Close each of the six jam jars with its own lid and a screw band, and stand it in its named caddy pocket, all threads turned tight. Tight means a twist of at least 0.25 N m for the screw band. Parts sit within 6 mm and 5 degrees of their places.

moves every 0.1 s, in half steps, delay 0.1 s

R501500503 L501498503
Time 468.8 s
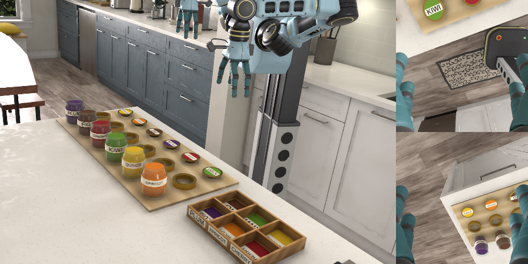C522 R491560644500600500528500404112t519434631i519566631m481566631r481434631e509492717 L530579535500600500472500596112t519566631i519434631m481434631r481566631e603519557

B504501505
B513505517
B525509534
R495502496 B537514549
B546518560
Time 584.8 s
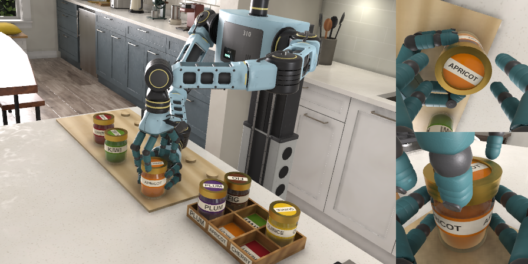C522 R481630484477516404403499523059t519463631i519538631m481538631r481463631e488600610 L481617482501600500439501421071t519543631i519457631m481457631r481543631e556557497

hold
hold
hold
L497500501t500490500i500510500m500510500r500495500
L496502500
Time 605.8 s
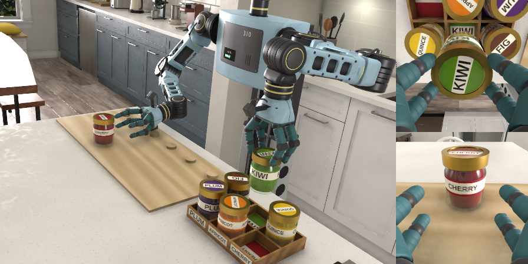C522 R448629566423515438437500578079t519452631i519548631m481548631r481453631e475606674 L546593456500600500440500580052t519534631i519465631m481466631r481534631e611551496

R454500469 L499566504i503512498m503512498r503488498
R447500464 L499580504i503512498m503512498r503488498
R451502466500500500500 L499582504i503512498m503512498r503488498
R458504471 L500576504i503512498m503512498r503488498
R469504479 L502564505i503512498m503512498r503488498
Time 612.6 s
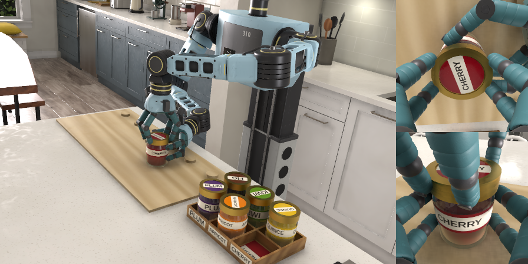C522 R481631528445516418417500555058t519464631i519539631m481538631r481465631e483614644 L479619526500600500591500541052t519534631i519465631m481466631r481535631e550554500

R501498503497496501500 Lt499493499i500515497m500511498r500487498
Li500514497
Lt499494499i500513497m500510498r500488498
Li500512498m500509499r500489498
R501500503500496500500t500511498i500482497m500482497r500517497 Li500511498
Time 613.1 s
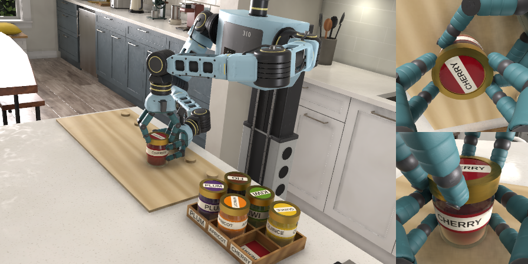C522 R481631528445515418417500556058t519464631i519539631m481538631r481464631e483614644 L479619526500600500594500533052t520534631i519466631m481467631r481535631e550554500

R503498503t500500501i500499500m500501500r500499500
R504498506t500498500i500502500m500502500r500498500 Li501512498r501488498
Rt500496500i500504500m500504500r500496500 L501496503
R509498514t500489500i500509500m500509500r500489500 L503482503
R519496529t500490500i500510500m500510500 L504458501i501512498m501511498r501488498
R530490555t500494500i500504500m500505500r500493500 L502424501
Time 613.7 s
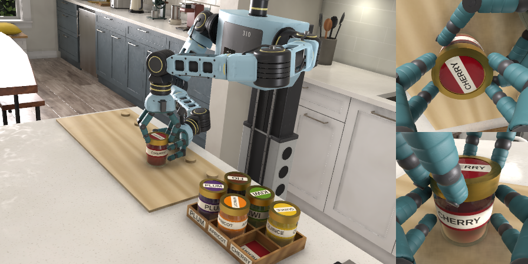C522 R481630529446516417416500554070t519458631i519544631m481544631r481459631e483614645 L479619526500600500595500532052t520534631i519466631m481466631r481535631e550554500

R540484580m500501500 L501390503
R528472599i500498500m500499500e487494577 L511374487500488500500
R502454610e469480589 L531378460500470500500t499493499i501513498m501511498r501488498
R472440609m500499500e454464596 L553406426500450500500
R454432602 L571446395501436498500
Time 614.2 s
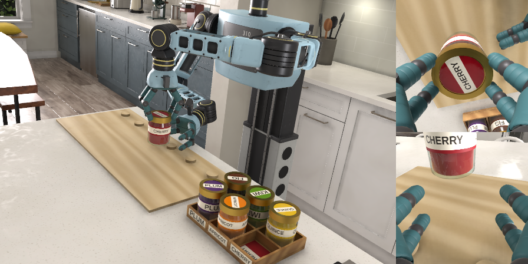C522 R486625547447516417416501554079t519452631i519548631m481548631r481453631e479612663 L481596522499600500591501540052t519534631i519466631m481466631r481535631e556545498

R456442579 L583476376501428498500
R471462547 L590492368501426498500
L593498367498426499500
L593500367498424499500e591504486
L593500367499424497500e585506492
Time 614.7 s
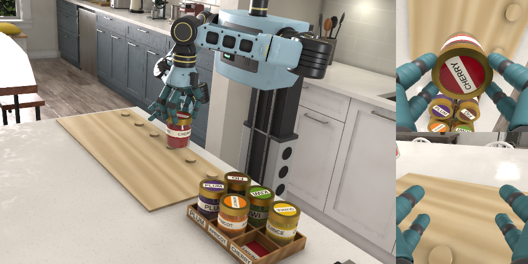C522 R479616559447516417416501554079t519452631i519548631m481548631r481453631e474606673 L496592499499600500564500576052t519534631i519466631m481466631r481535631e573545492

L591498366499424497500i501513498m501511498r501488498e574506497
L590498368499426497500i501513498m501511498r501488498e560504500
L590498368498424499500i501513498m501511498r501488498
L592498369498424499500i501513498m501511498r501488498
L592496369498424499500i501513498m501511498r501488498
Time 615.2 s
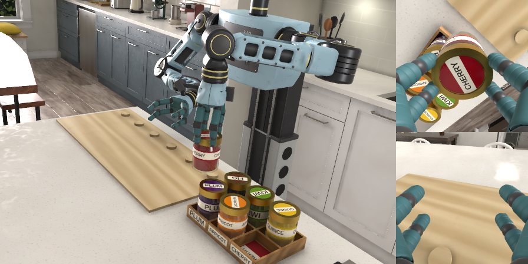C522 R479616559447516417416500554079t519452631i519548631m481548631r481453631e474606673 L515592471500600501516499599052t519534631i519466631m481466631r481535631e588546491

L592498369498426499500i501513498m501511498r502488498
L592498369498426499500i502513498m502511498r502488498
L590498370498426499500i502513498m502511498r502488498
L588498374496428499500i502513498m502511498r502488498
L572496399496440499500i502513498m502511498r502488498
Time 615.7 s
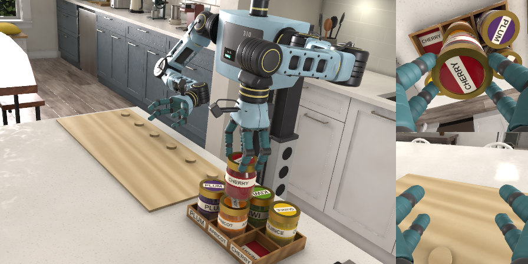C522 R479616559447516417416500554079t519452631i519548631m481548631r481453631e474606673 L534593442499600501463499593052t519534631i519466631m481466631r481535631e591547492

L545496440i502513498m502511498r502488498
Li502513498m502511498r502488498
Li502513498m502511498r502488498
Li502513498m502511498r502488498
Li502513498m502511498r502488498
